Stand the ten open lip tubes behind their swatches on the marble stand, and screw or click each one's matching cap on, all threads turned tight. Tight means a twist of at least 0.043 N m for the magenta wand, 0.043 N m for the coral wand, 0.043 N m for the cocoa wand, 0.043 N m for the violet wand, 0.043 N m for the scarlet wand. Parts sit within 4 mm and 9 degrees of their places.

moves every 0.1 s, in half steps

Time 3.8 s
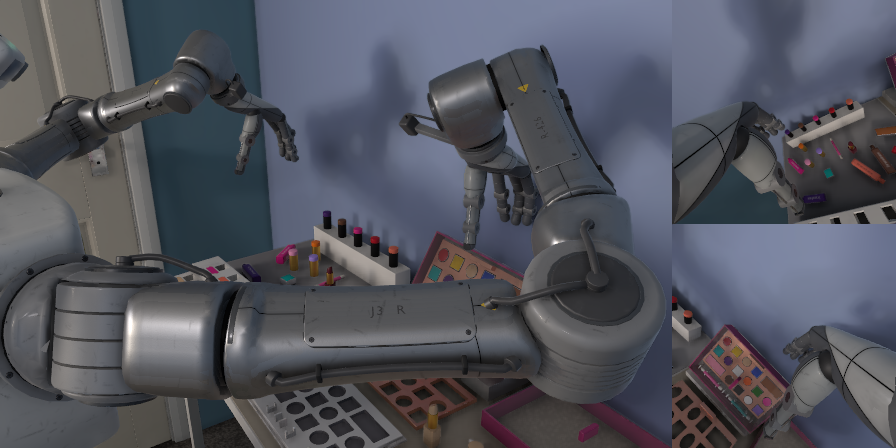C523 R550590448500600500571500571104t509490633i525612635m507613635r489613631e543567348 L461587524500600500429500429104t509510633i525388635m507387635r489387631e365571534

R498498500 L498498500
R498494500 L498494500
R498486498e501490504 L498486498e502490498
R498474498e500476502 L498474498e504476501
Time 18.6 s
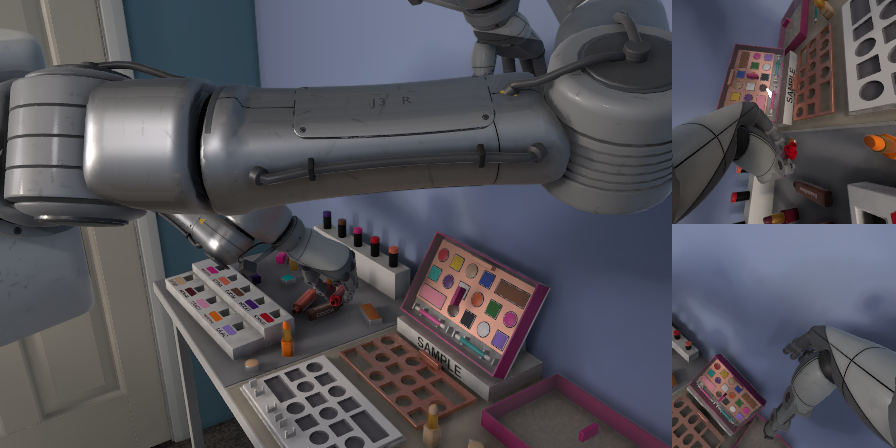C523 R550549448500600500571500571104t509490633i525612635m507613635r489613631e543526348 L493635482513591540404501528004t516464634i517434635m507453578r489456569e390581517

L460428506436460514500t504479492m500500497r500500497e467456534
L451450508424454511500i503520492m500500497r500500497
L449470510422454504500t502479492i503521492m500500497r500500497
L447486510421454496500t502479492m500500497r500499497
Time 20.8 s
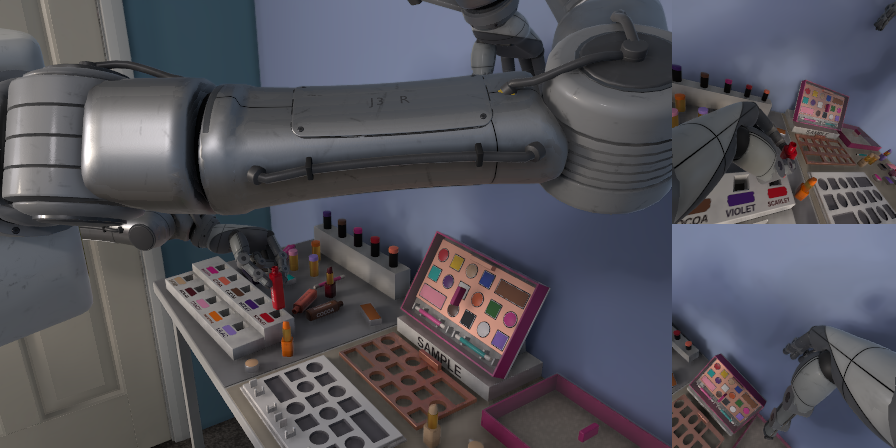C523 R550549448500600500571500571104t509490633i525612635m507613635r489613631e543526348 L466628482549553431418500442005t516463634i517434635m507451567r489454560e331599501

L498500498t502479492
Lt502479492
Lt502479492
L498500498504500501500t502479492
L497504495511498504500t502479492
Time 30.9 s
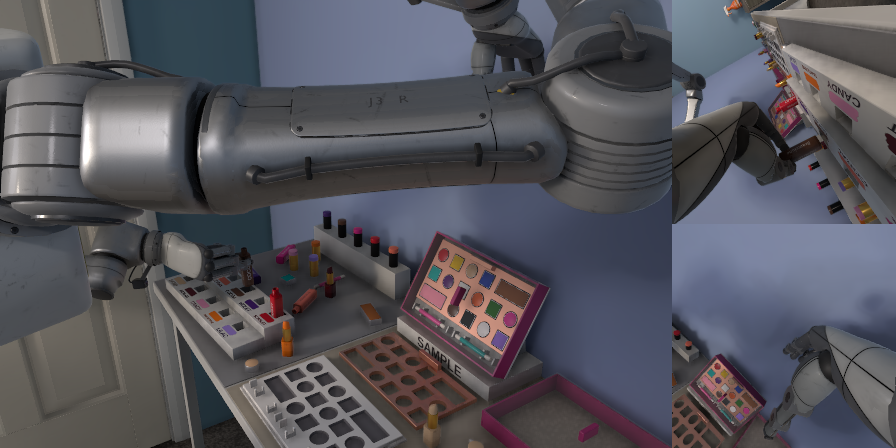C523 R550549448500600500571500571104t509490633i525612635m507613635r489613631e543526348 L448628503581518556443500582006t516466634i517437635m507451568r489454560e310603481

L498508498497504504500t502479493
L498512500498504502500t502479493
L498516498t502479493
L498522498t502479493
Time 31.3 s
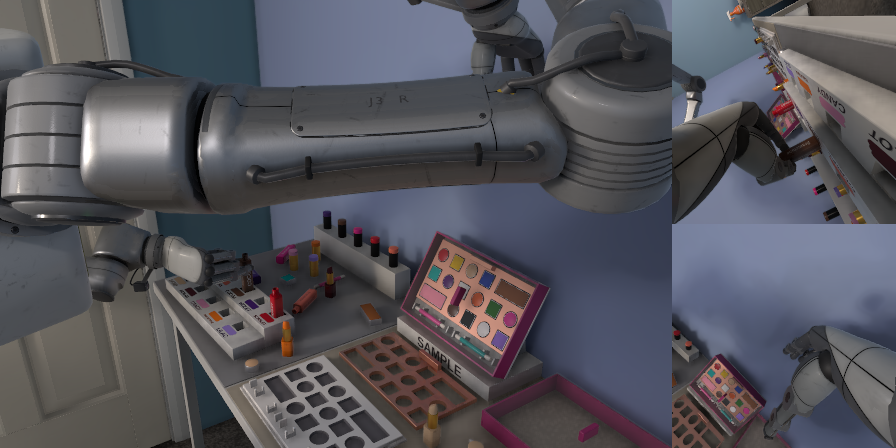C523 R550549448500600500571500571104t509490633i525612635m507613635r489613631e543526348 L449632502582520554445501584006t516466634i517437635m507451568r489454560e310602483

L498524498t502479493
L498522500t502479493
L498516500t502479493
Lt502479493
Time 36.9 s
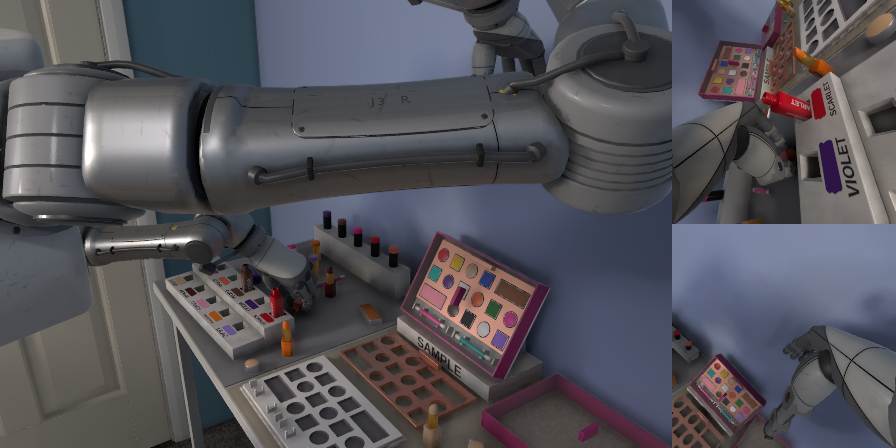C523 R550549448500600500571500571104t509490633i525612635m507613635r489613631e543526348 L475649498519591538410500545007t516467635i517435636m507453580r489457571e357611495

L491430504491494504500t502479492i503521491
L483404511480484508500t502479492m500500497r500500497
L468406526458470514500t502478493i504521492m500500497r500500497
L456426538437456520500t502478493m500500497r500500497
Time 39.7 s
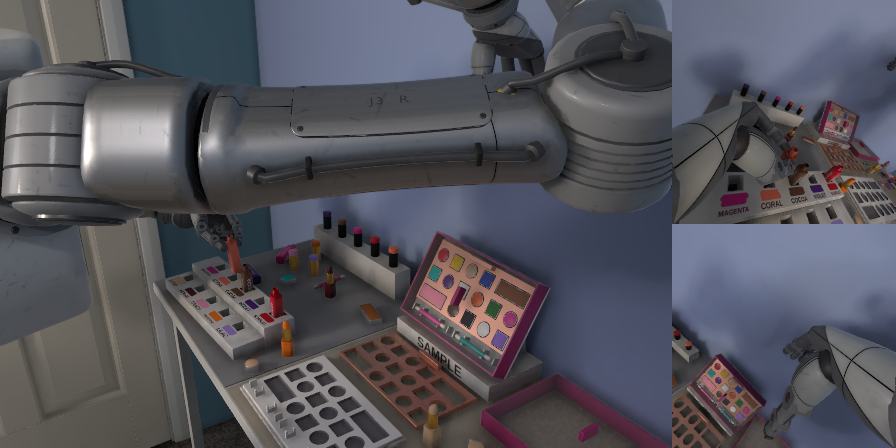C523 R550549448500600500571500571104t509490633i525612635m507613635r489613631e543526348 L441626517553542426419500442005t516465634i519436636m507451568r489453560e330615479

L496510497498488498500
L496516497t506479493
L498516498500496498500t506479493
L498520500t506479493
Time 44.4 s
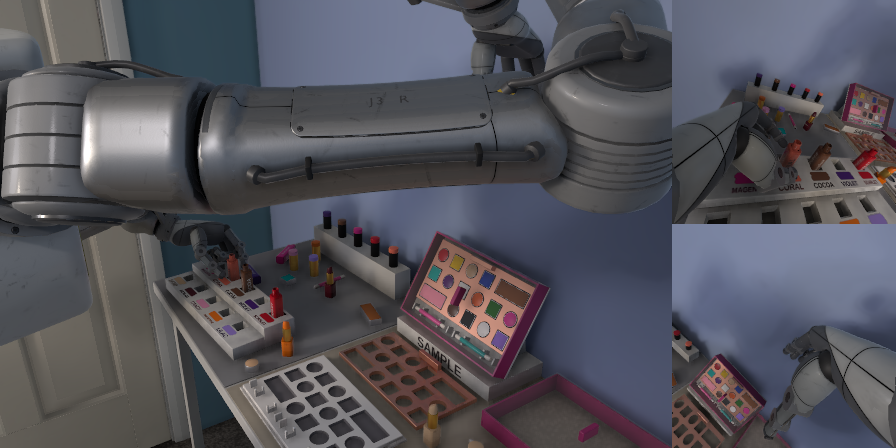C523 R550549448500600500571500571104t509490633i525612635m507613635r489613631e543526348 L440640517555557439425502434020t514475634i517424636m507454576r489456567e328617473

L500460500
L500434500500502500500m500499502
L500418508505504503500r500500501
L509432538521512517500
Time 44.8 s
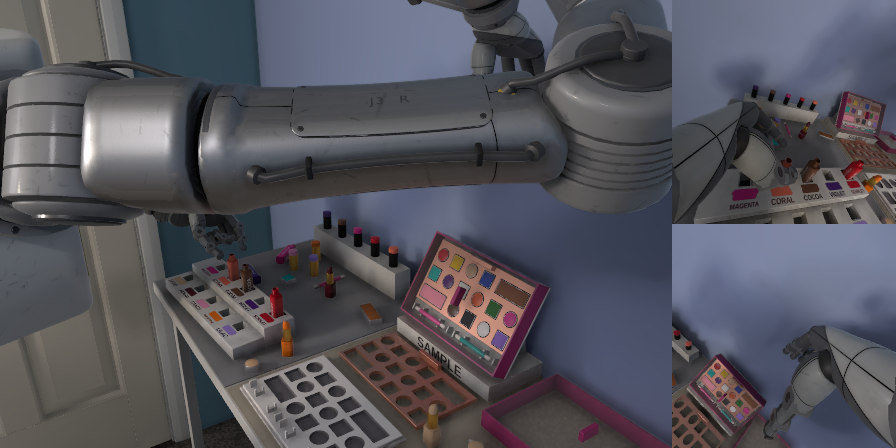C523 R550549448500600500571500571104t509490633i525612635m507613635r489613631e543526348 L440627518553559439423502436021t514475634i517424636m507453580r489457571e327615477

L516462571538520532500
L517504585546522536500
L517540579545522532500
L510566553534516521500
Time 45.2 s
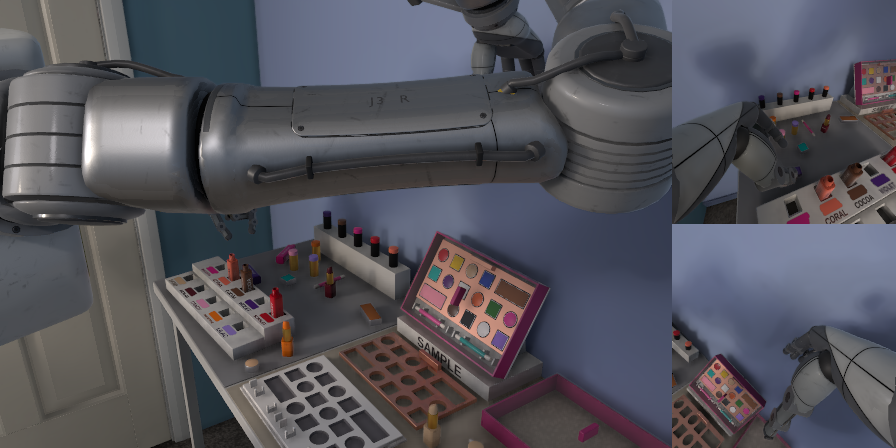C523 R550549448500600500571500571104t509490633i525612635m507613635r489613631e543526348 L443628536527585454414500449021t514475634i517424636m507453580r489457571e335604498

L504576529522510513500
L500564510511504504500
L500542500
L498524498502500500500
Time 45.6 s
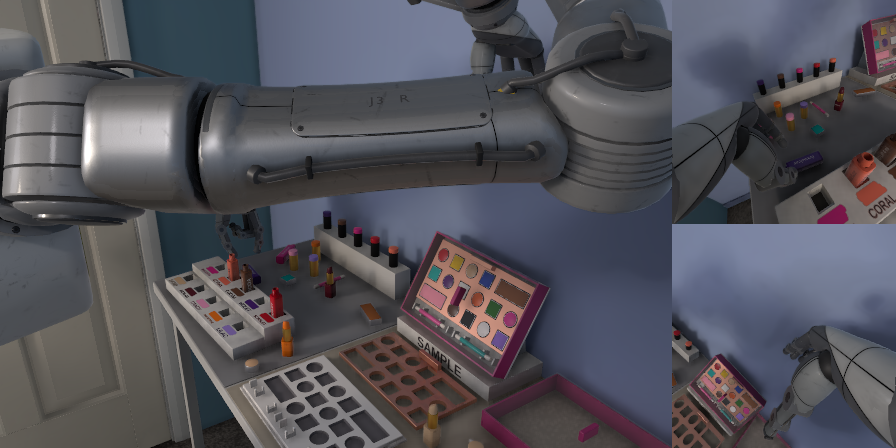C523 R550549448500600500571500571104t509490633i525612635m507613635r489613631e543526348 L444642540520590462412500453021t514475634i517424636m507453580r489457571e339605498

L498512500
hold
hold
hold
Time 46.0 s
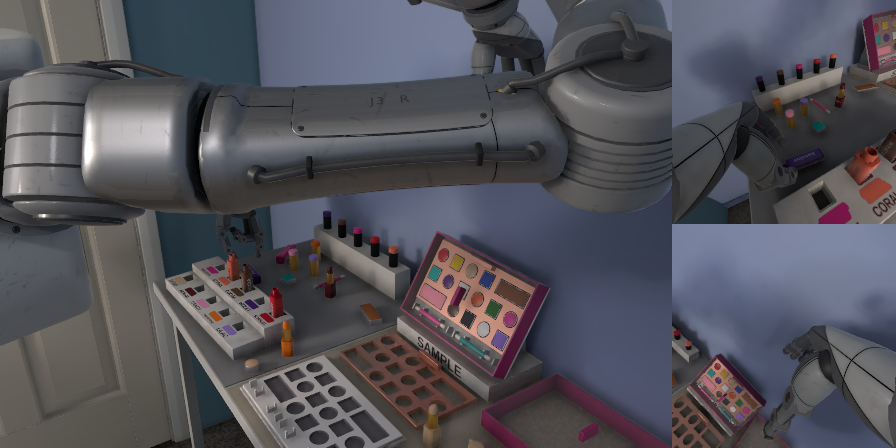C523 R550549448500600500571500571104t509490633i525612635m507613635r489613631e543526348 L444643540520591463412500453021t514475634i517424636m507453580r489457571e339605498

L496514499500498500500t501497500i500505500
L494532501t501495500i500506499
L496534499i500506499
L498526500t501496500i500506500
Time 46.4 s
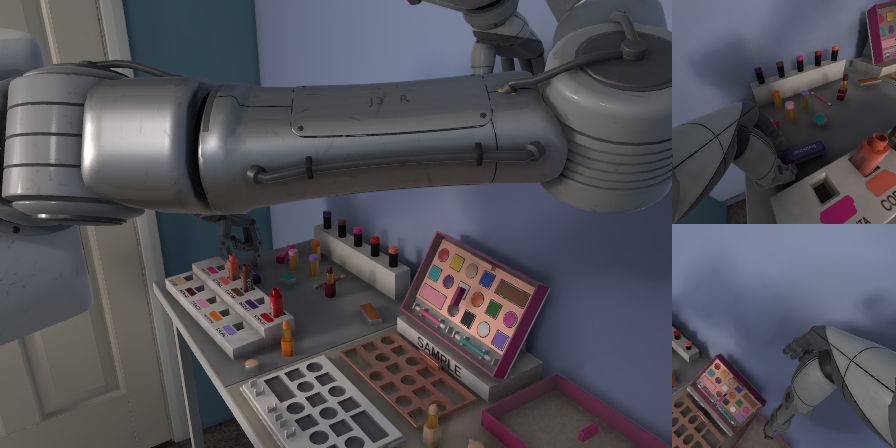C523 R550549448500600500571500571104t509490633i525612635m507613635r489613631e543526348 L443649541520590462412500453014t515471634i517429635m507453580r489457571e339606496

L498514500t501497500i500503500
Lt501497500i500504500
L498500498t500497500i500505500
Lt500496500
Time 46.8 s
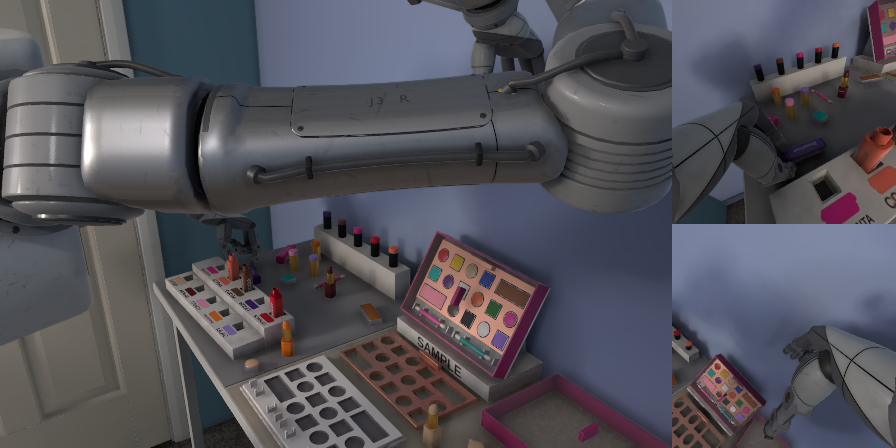C523 R550549448500600500571500571104t509490633i525612635m507613635r489613631e543526348 L443651541520591463412500453008t515468634i517434636m507453580r489457571e339607496

Li500505500
L500496498t500496499i501504499
L500484498t501488497i502512496m500500498r500499498
L498464498t501482494i503518493m500500496r500500497
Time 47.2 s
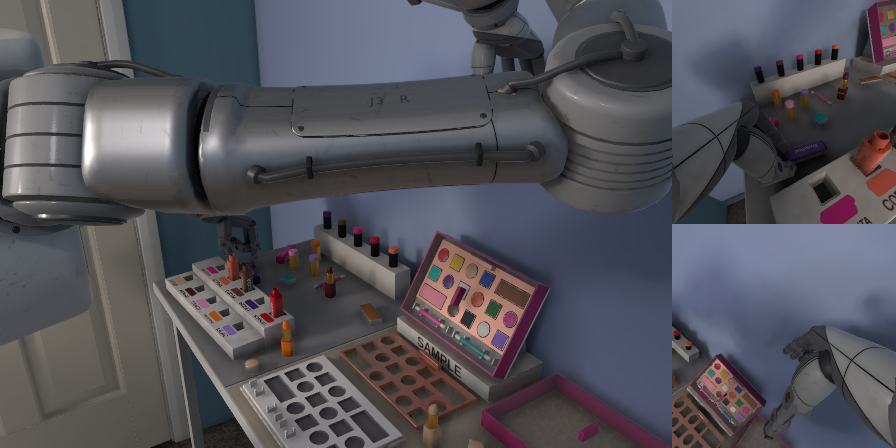C523 R550549448500600500571500571104t509490633i525612635m507613635r489613631e543526348 L443649541520591463412500453006t516467634i517436636m507453579r489456570e339607496

L499430496504502501500t501489497i502511496r500500497
L502402490507506504500t501490497i502509497m500500497r500500497e499476526
L507384477517518508500t501488497i502511496m500500497r500500497
L512382460528530512500t501486496i502513495m500500497r500500497
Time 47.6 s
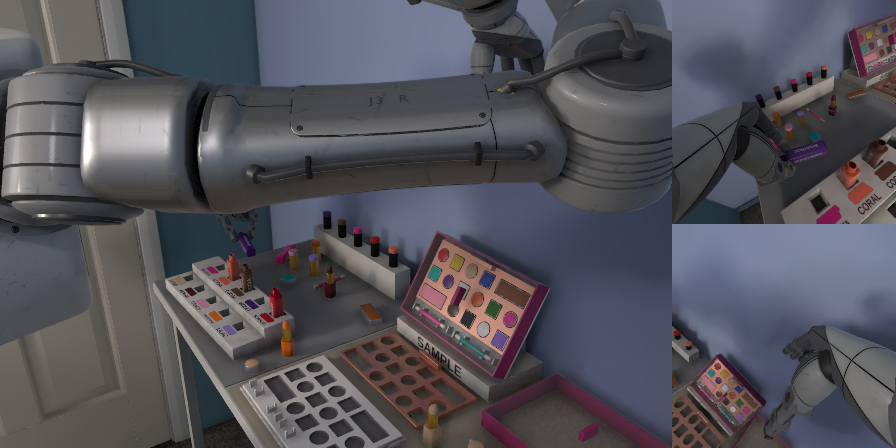C523 R550549448500600500571500571104t509490633i525612635m507613635r489613631e543526348 L444627537513595471408501461006t516467634i518437635m507452575r489456566e338601501

L518398440544542515500t501484495i502516494m500500497r500499497
L523422427554554515500t502482494i503517493m500500497r500499497
L523446419561558510500t502480493i503519492m500500497r500499497
L519468416565560503500t502480493m500500497r500499497
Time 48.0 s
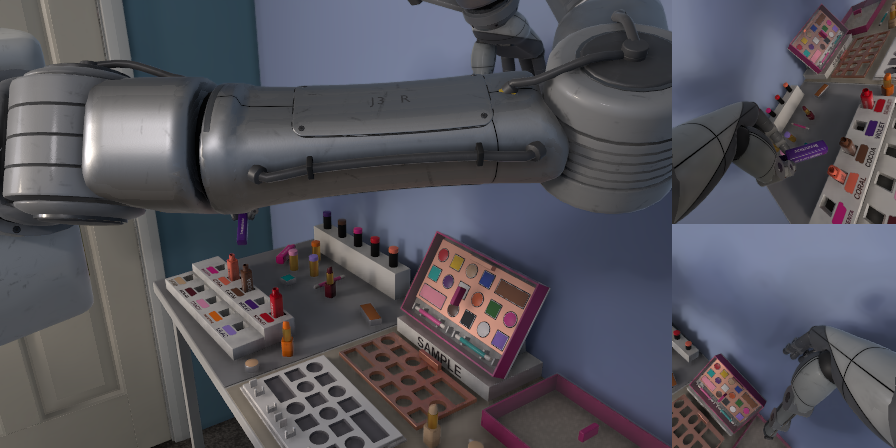C523 R550549448500600500571500571104t509490633i525612635m507613635r489613631e543526348 L447614525500600505400501494006t516466634i518437635m507452572r489455563e340593510

L517484418564562495500t502480493m500500497
L514494419562560488500t502480493m500499497r500499498
L512506421559560481500t502480493r500499499
L510514420558560475500t502480493
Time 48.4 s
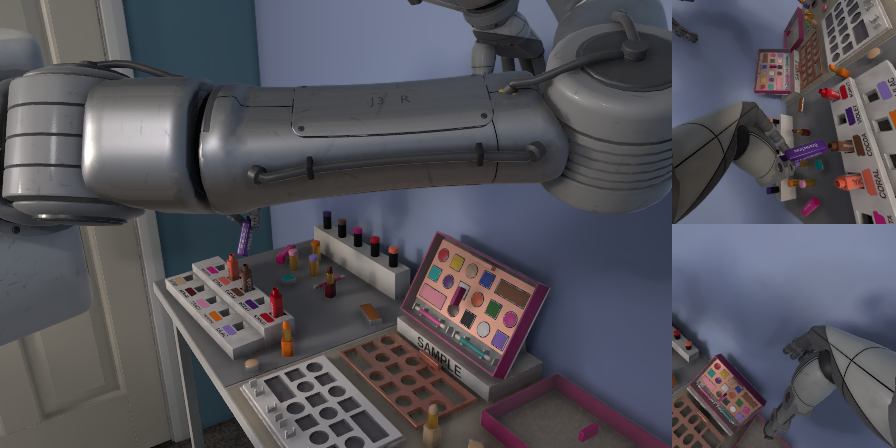C523 R550549448500600500571500571104t509490633i525612635m507613635r489613631e543526348 L452612508525582551410500544006t516466634i517437635m507451568r489454560e337595508

L509524424555558468500t502480493
L508532430548558463500t502480493
L508546440541552461500t502481493
L505556454531542466500t502481493
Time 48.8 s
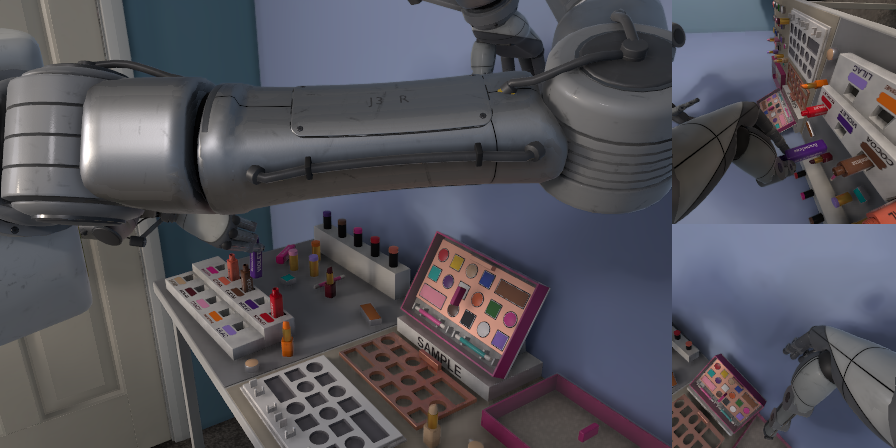C523 R550549448500600500571500571104t509490633i525612635m507613635r489613631e543526348 L456618494565551556435500576006t516466634i517437635m507451568r489454560e324600496

L502554472517528477500t502481493
L500542488506514489500t502480494
L498526498t501483495i503516494
L498514500t501490498i502510497
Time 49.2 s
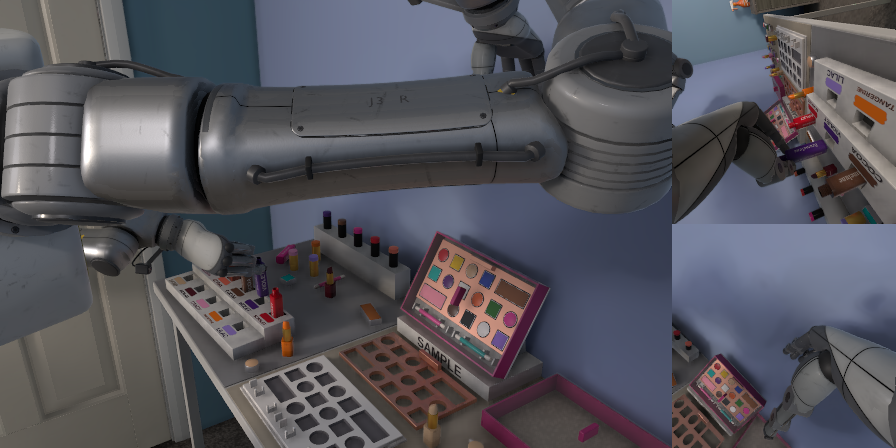C523 R550549448500600500571500571104t509490633i525612635m507613635r489613631e543526348 L457626491574542552442500582006t516466634i517437635m507451568r489454560e320602491

Lt500492498i501507498
Lt501491498
Lt501491498
Lt501491498i501508497
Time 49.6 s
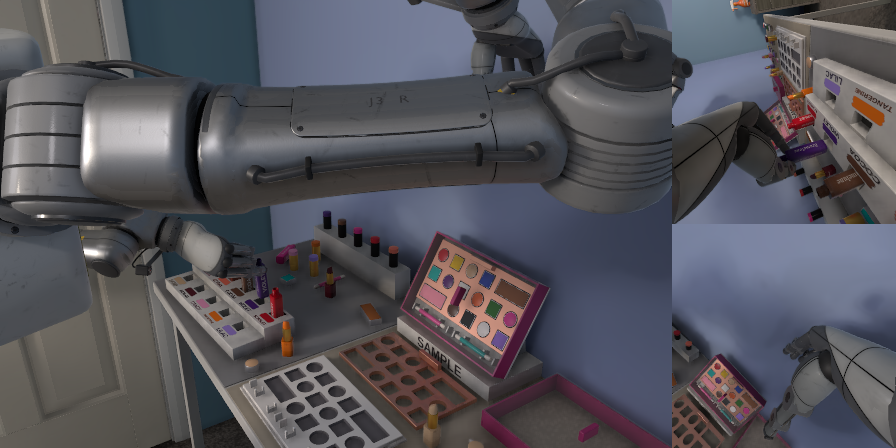C523 R550549448500600500571500571104t509490633i525612635m507613635r489613631e543526348 L457626491574542552442500582007t516467634i517436635m507451568r489454560e320602491

hold
L498498498495498503500
L501500496493494507500
L501506496493496505500
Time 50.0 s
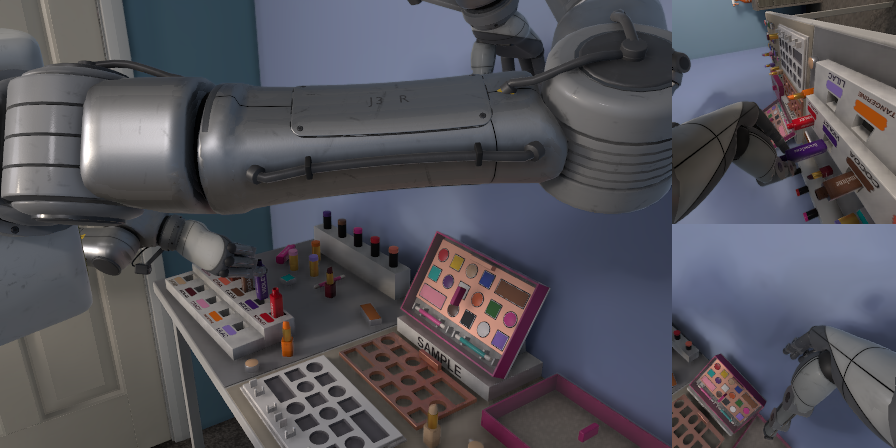C523 R550549448500600500571500571104t509490633i525612635m507613635r489613631e543526348 L457626491572546553441501580007t516467634i517436635m507451568r489454560e321603491

L499514496496498501500
L498520498
L498522500
L498522500
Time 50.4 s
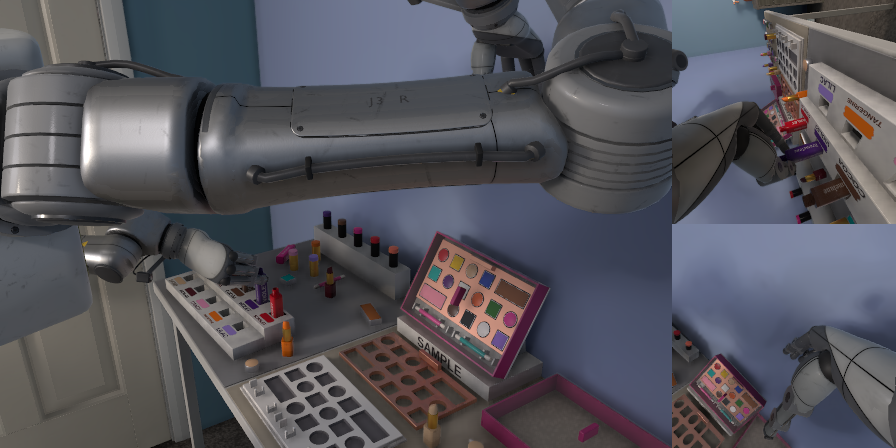C523 R550549448500600500571500571104t509490633i525612635m507613635r489613631e543526348 L457631490571547552440502580007t516467634i517436635m507451568r489454560e321604489

L498520498
L498512498
hold
hold
hold
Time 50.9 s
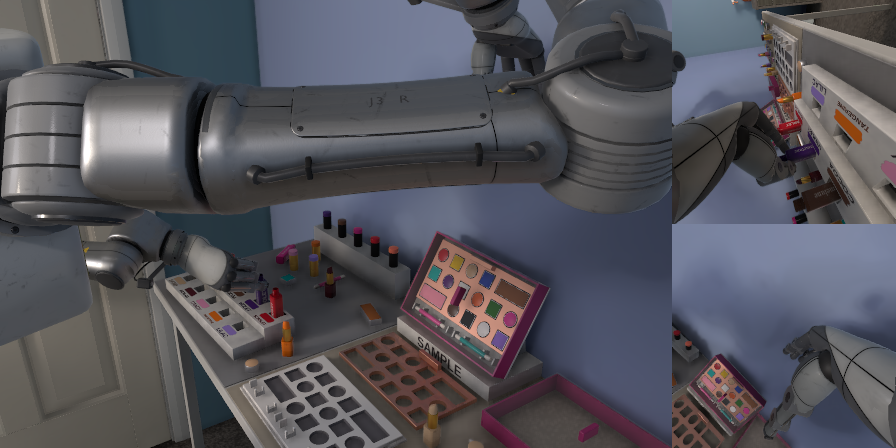C523 R550549448500600500571500571104t509490633i525612635m507613635r489613631e543526348 L457634490571547552440502580007t516467634i517436635m507451568r489454560e321605488

L498502500500498500500t500496499i500504499
L498506500500496500500t500501500i500501500
Li500499500
hold
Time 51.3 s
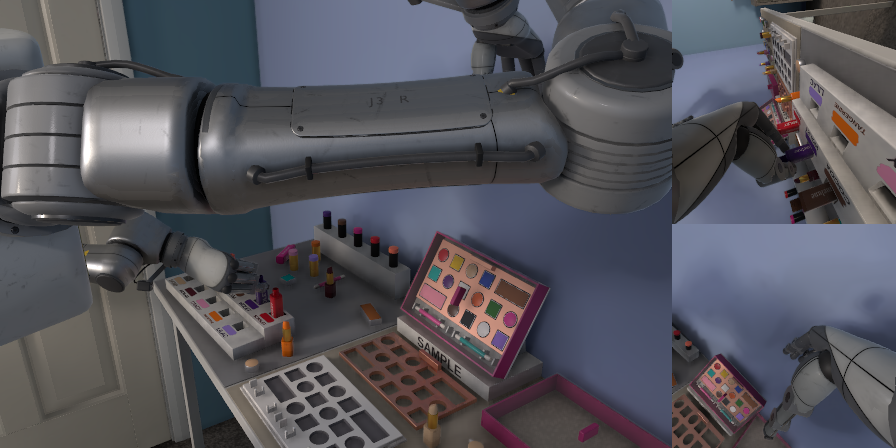C523 R550549448500600500571500571104t509490633i525612635m507613635r489613631e543526348 L457634490570547554438502579009t515468634i517435635m507451568r489454560e321606486

Lt500501500i500499500
Li500499500
Lt499504500i499496500
hold
Lt500502500i500496500m500501503r500501503
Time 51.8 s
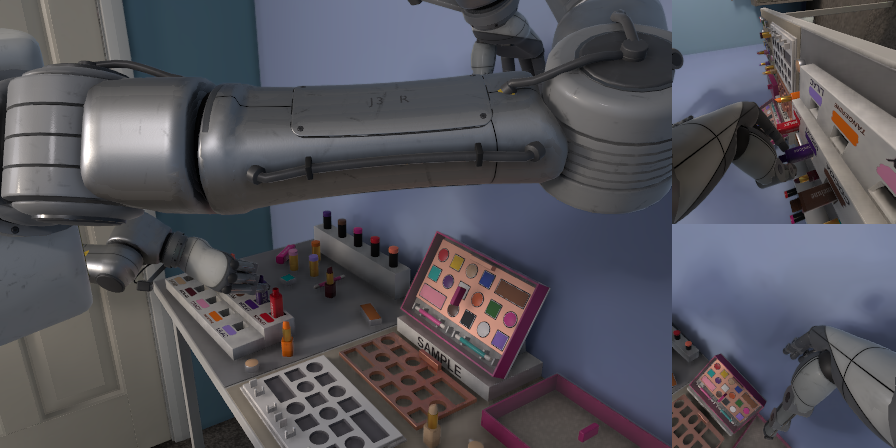C523 R550549448500600500571500571104t509490633i525612635m507613635r489613631e543526348 L457635490570547553438502579013t515471634i517432635m507451568r489454560e321606486

L498496498t500499500i500497500m500502505r500502506
L498478500500502500500t500499500m500501508r500503507e504494511
L499456504500502502500m499501507r500502507
L503438525492496511500i500499500m499500504
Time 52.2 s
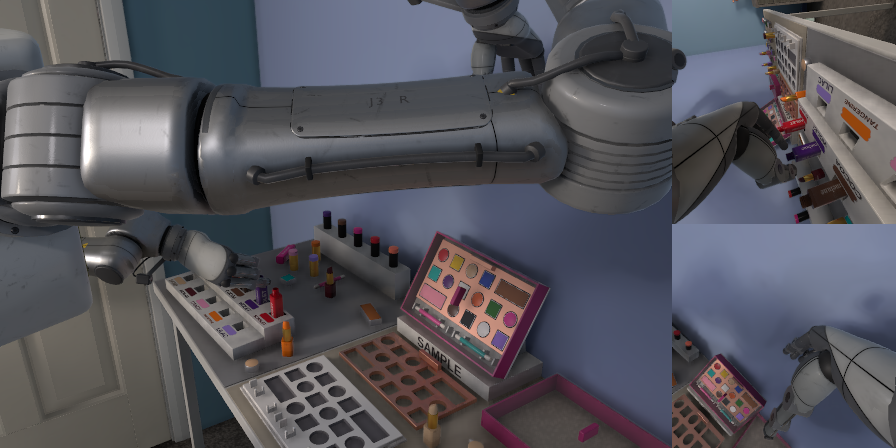C523 R550549448500600500571500571104t509490633i525612635m507613635r489613631e543526348 L457630491570548553439502579014t515471634i516428635m507453575r489457568e321605488

L508432553483490521500m500500502r500500503
L515450589471482533500m500500502
L519472616461474543500r500500501
L521486627456472544500m500500502
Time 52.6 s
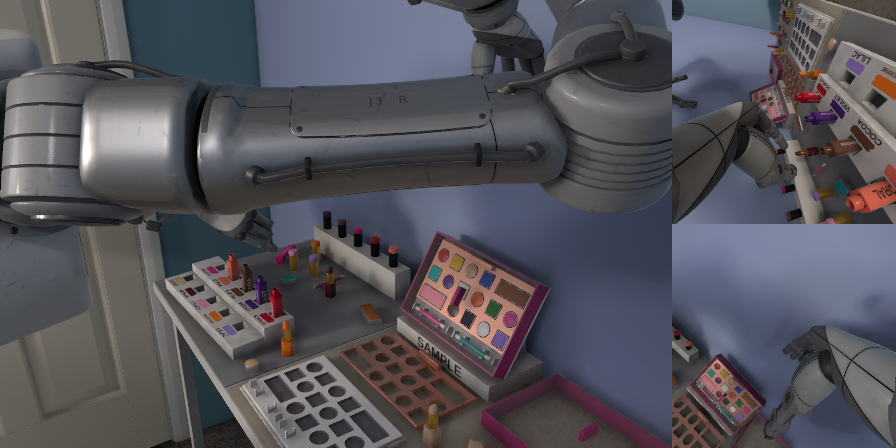C523 R550549448500600500571500571104t509490633i525612635m507613635r489613631e543526348 L459621509550572548429502570015t515471634i517427635m507454578r489457571e332587511

L519492626455474542500m500499502e574394587
L516498624454474538500e577412565
L516504620452474535500e585436546
L515514615451474531500
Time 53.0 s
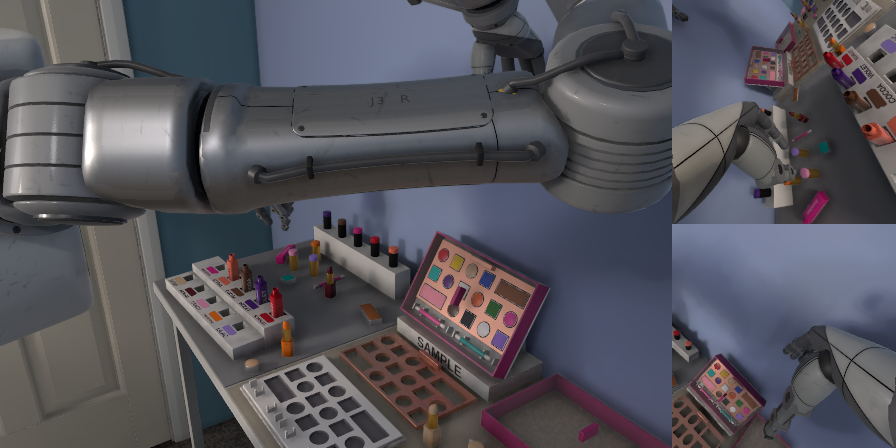C523 R550549448500600500571500571104t509490633i525612635m507613635r489613631e543526348 L462623536517595525416500554015t515471634i517427635m507453580r489457571e348568526

L517522609452474527500
L515534599456478524500
L512544584463482519500
L506554562473484513500
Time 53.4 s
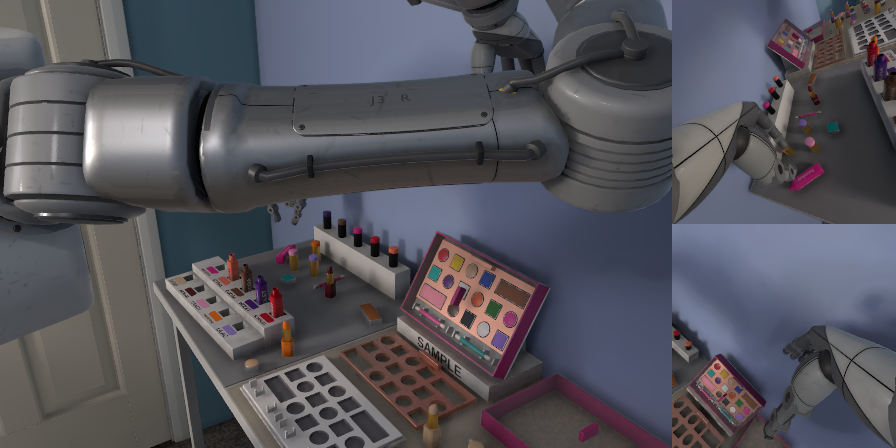C523 R550549448500600500571500571104t509490633i525612635m507613635r489613631e543526348 L465629555499600496409501542015t515471634i517427635m507453580r489457571e371566528

L502562541482488509500
L500556522493494505500
L499544506499498504500
L496526499
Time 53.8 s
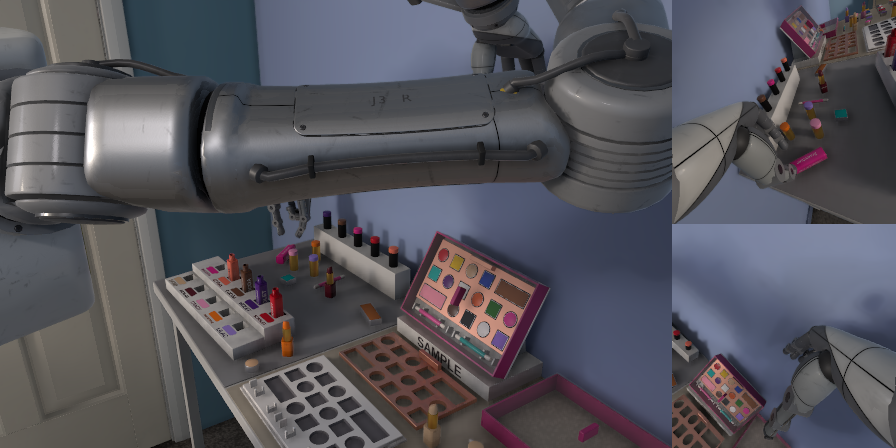C523 R550549448500600500571500571104t509490633i525612635m507613635r489613631e543526348 L466640563495598483406501535015t515471634i517427635m507453580r489457571e386569524

L494512499502500500500
L496504497
hold
hold
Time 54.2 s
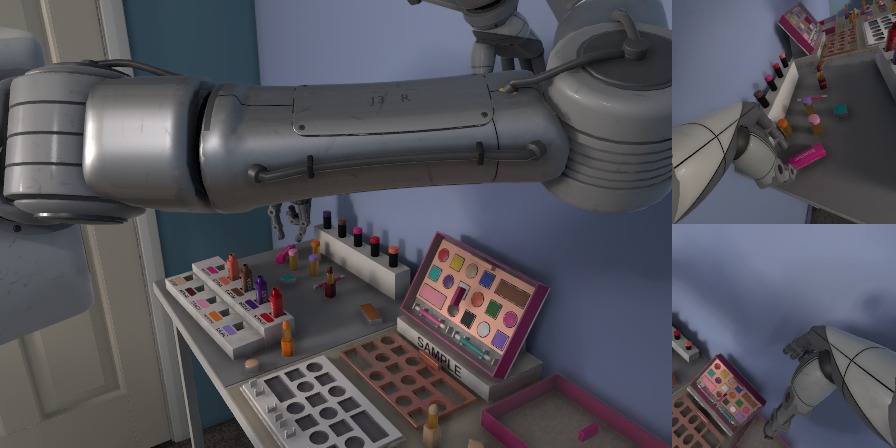C523 R550549448500600500571500571104t509490633i525612635m507613635r489613631e543526347 L466643563494598484406500535015t515471634i517427635m507453580r489457571e387569524

hold
L496498497
hold
L495498497
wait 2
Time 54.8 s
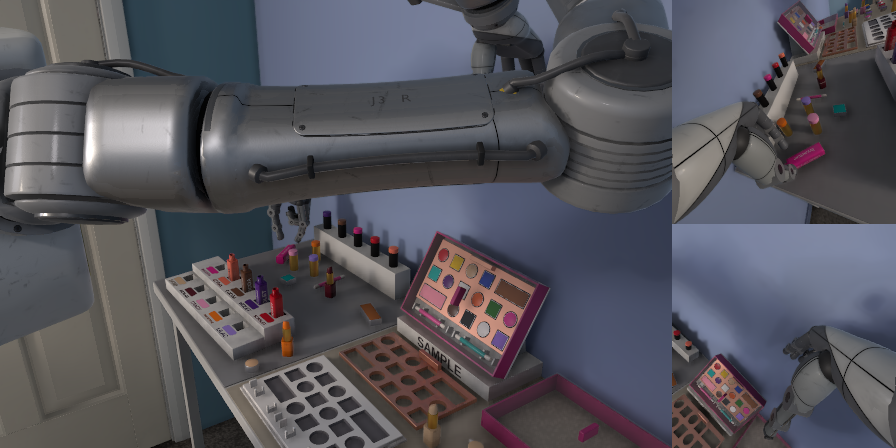C523 R550549448500600500571500571104t509490633i525612635m507613635r489613631e543526348 L466643563494599484406500535015t515471634i517427635m507453580r489457571e386570524

hold
L497506495
L495518495
L495526495
L496526497
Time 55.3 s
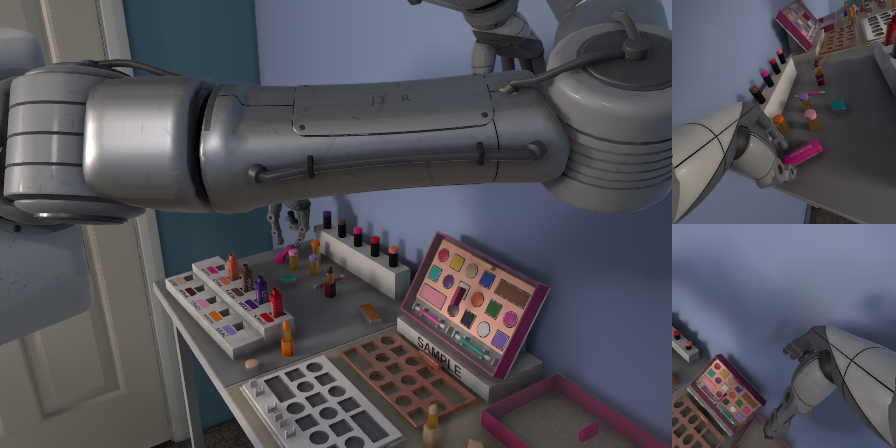C523 R550549448500600500571500571104t509490633i525612635m507613635r489613631e543526348 L465646562494598484406500535015t515471634i517427635m507453580r489457571e388571523

L498518498
L499510496
L497504495
hold
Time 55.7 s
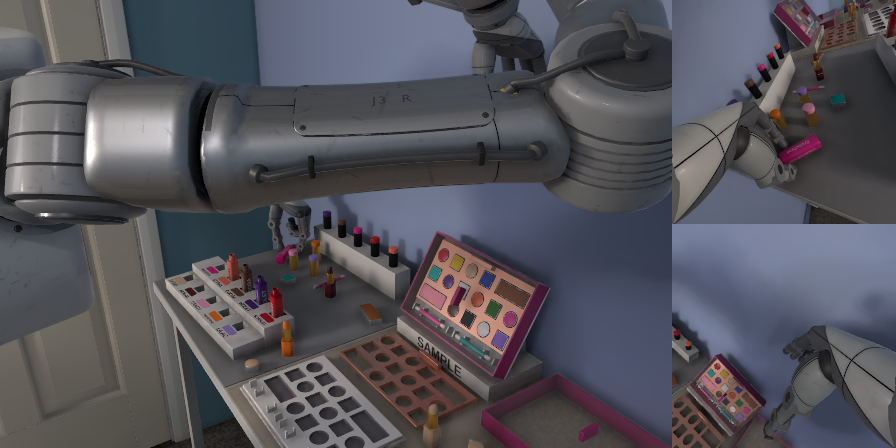C523 R550549448500600500571500571104t509490633i525612635m507613635r489613631e543526348 L466650562494598484406500535015t515471634i517427635m507453580r489457571e391572521

hold
hold
L496496497500498500500t501496500i500503500
L496496497500496500500t501495500i500504500
